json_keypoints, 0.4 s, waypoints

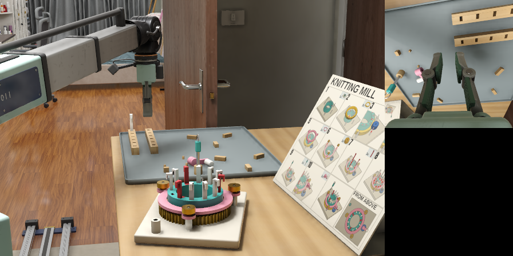R 825 271 138, 0 -1 -100, 71 70 -1, 21. Base. Camera -260 -863 479, 72 64 -24, 66 -75 -1
{"arm": {"points": [825.2, 272.2, 258.5, 810.3, 256.9, 138.6, 839.2, 285.7, 138.3]}, "base": [0.0, 0.0, 0.000]}

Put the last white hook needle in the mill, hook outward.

{"arm": {"points": [902.1, 408.0, 255.2, 888.5, 392.7, 135.3, 915.1, 423.6, 135.2]}, "base": [0.0, 0.1, 0.000]}
